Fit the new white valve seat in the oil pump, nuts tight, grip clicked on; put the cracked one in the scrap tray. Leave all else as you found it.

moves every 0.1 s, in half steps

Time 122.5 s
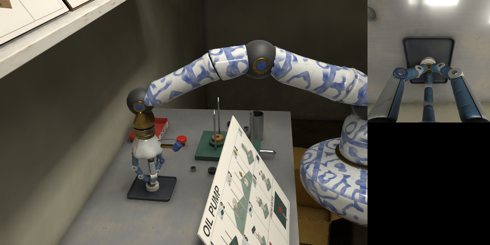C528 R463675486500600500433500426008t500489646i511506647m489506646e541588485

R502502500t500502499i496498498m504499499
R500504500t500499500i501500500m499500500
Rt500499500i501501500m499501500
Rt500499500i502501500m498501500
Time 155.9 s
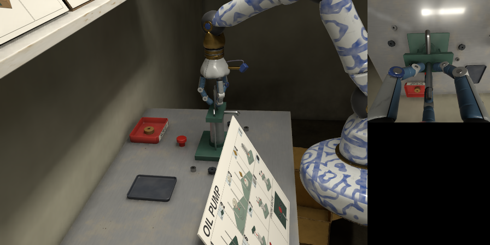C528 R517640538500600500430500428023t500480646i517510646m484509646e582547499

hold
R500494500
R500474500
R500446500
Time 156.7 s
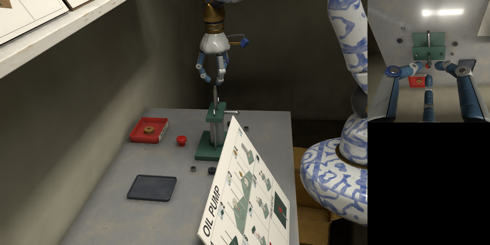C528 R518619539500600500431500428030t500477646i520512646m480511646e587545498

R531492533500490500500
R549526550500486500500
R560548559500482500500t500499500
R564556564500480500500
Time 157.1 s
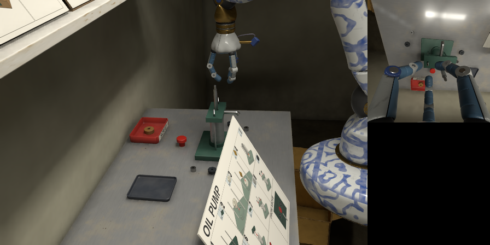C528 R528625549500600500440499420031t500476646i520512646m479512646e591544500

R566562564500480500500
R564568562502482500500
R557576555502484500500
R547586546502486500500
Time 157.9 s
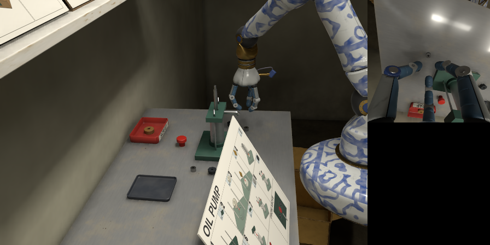C528 R546663565500600500454500411032t500476646i520512646m479512646e585549512

R500592500
R498570500500500500500e466526521
R500538498
hold
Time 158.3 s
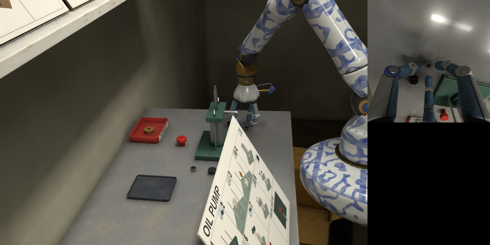C528 R546675565500600499454499411032t500476646i520512646m479512646e579555518

hold
hold
R498516500
R498532500t500503500i499499500m502498500
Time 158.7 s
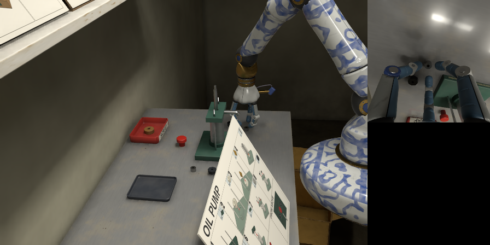C528 R545677565500600500454500411032t500476646i520512646m479512646e578555518

R500534502t500508500i494496500m507496500
R500524502t500512500i491495500m510494500
R500512500t500502500i499499500m502499500
R500504500t500504498i494497498m506496497
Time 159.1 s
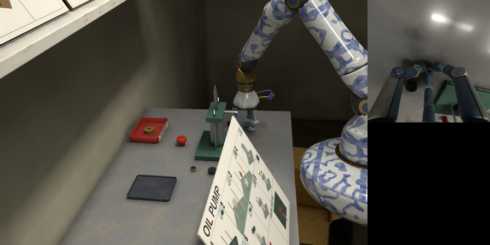C528 R545681565500600500454500411017t500485646i515509646m486508646e576558520

Rt500501499i499499499m502499499
Rt500505499i494497498m506496498
Rt500508498i491495496m509495496
Rt500508497m510495495
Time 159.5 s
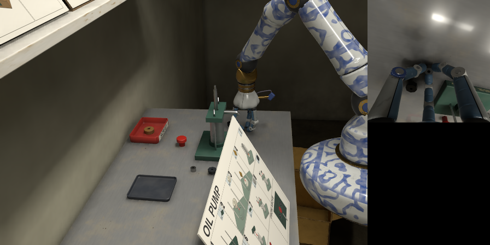C528 R546681565500600500454500411013t500486646i513507646m487507646e576558520

Rm509495495
hold
R500496498
R500476500
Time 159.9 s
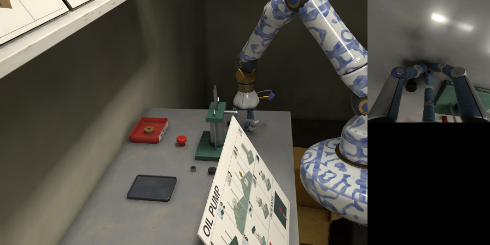C528 R545681565500600500454500411013t500486646i513507646m488507646e576558520

R500448500
R498420500
R496400496
R487394491
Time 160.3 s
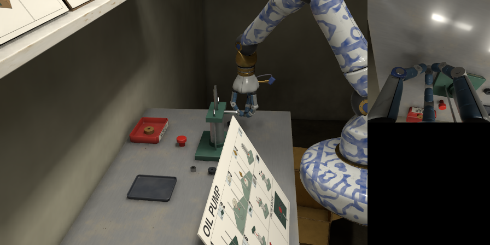C528 R545663565500600500454500411013t500486646i513507646m488507646e583551514

R476396484
R460402476
R447410467
R436420460
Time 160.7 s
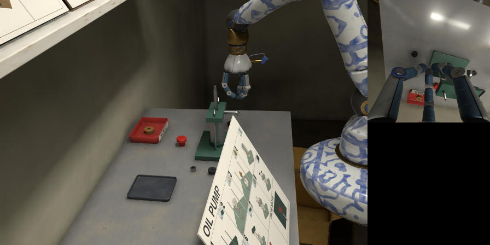C528 R536643559500600500454500411013t500486646i513507646m488507646e588547507

R429430455
R431438454
R438448460
R455478472
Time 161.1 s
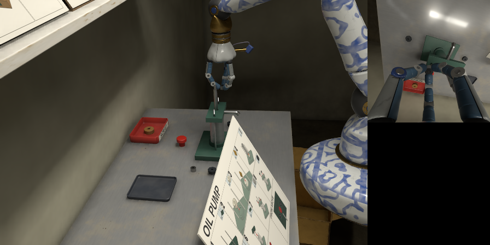C528 R522631551500600500454500411013t500487646i513507646m488507646e585547504

R474504484
R489512495
hold
R500500500
hold
R500502500
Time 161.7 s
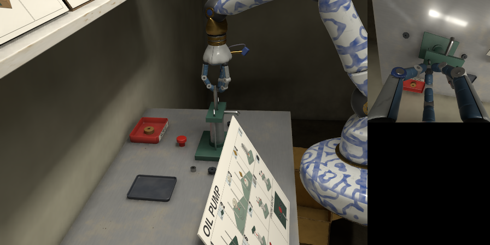C528 R520633550500600500454500411013t500486646i513507646m488507646e583548504

R498518500
R498534498
R498534498
R500522498e489504495
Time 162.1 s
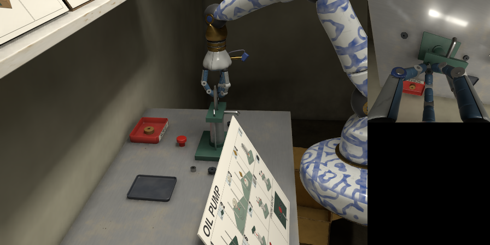C528 R520638549500600500454500411013t500486646i513507646m488507646e582549504

R500510500i492497497
hold
hold
hold
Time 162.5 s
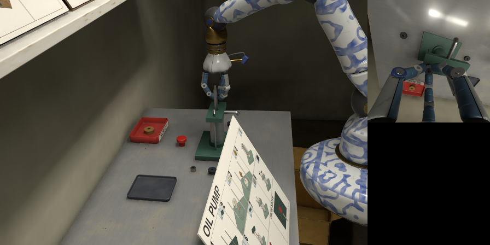C528 R520640549500600500454500411013t500487646i513508646m488507646e581549504

R500510500
R500520500
R500522500
R500518500t500505498i494497497m507496497
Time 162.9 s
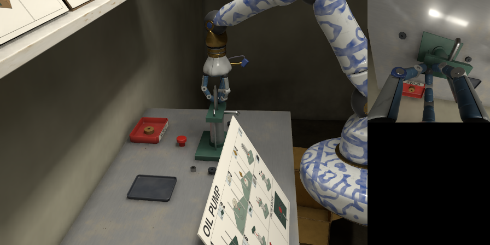C528 R520643549500600500454500411013t500487646i513508646m488507646e580549504

Rt500502499i498499499m502499499
Rt500499500i501500500m499500500
Rt500499500i501501500m499501500
Rt500498500i502501500m499501500
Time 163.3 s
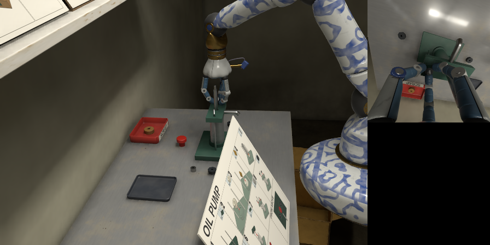C528 R520644549500600500454500411016t500485646i514509646m486508646e579550504

R500500500t500498500i502501500m498501500
Rt500495500i504502500m496502500
Rt500495500
Rt500495500
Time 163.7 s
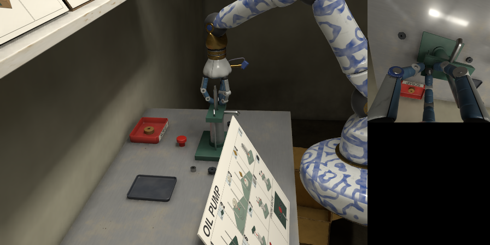C528 R520644549500600500454500411023t500481646i517510646m483510646e579550504

Rm498501500
Ri501500500
hold
hold
R500476500
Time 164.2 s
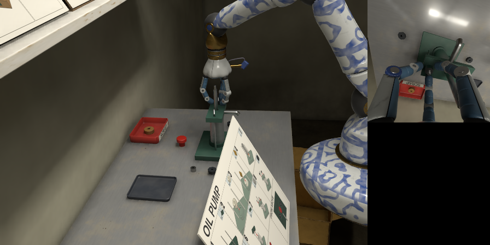C528 R520644549500600500454500411028t500478646i519511646m481511646e579550504

R500448500
R502422500
R500406498
R493402487500504500500
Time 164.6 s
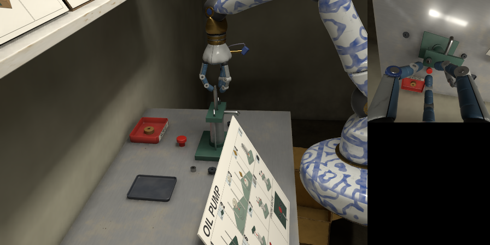C528 R520629549500600500454500411028t500478646i519511646m481511646e584547503

R483410471500510500500t500498500i502501500m498501500
R469438445500518498500
R459470424498526498500
R451504412498528500500
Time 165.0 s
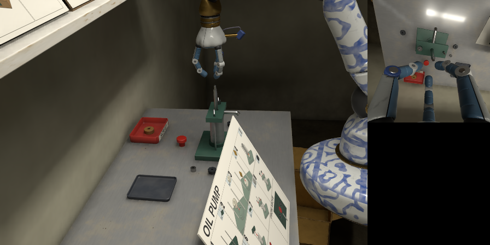C528 R514616539500600500443500418031t500476646i520512646m480512646e584546499

R452530414498528500500
R457554424500526500500
R462572437500522500500
R469584445498518500500
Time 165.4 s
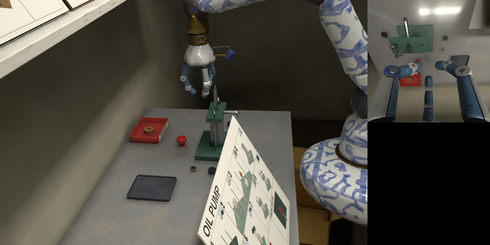C528 R504626523500600501429501430032t500476646i521512646m479512646e579548494

R473588450498518500500
R473590452500516502500
R476592454500516502500
R478594458500514500500e458528480
